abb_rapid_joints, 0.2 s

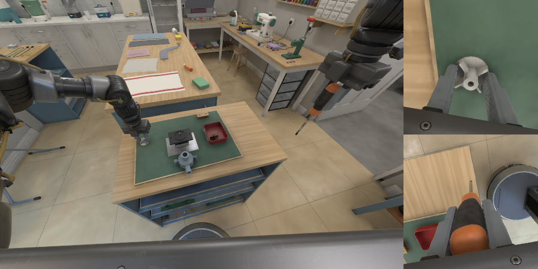R joints 154 41 -139 112 -75 41 -137, 439 -371 328, 0 -2 -100, -97 -23 0, 29. L joints 103 29 -126 92 -60 10 -27, 559 276 31, 0 0 -100, 2 -100 0, 33. Torso joints 737. Base. Head -2 50. Camera 128 -3 568, 65 -3 -76, -4 -100 0
T_ROB_R: MoveAbsJ [154.4,40.5,-138.9,112.4,-75.1,40.6,-137.1], vmax, fine, tool0;
T_ROB_R: g_MoveTo 28.8;
T_ROB_L: MoveAbsJ [103.4,29.2,-126.1,92.5,-60.2,10.3,-26.6], vmax, fine, tool0;
T_ROB_L: g_MoveTo 33.3;
Set_torso [736.6];
Set_base [0.0,0.0,0.0];
Set_head [-2.3,49.8];

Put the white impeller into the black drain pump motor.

T_ROB_R: g_MoveTo 0.1;
T_ROB_L: MoveAbsJ [103.3,29.2,-126.1,92.4,-60.2,10.3,-26.7], vmax, fine, tool0;
T_ROB_L: g_MoveTo 30.8;
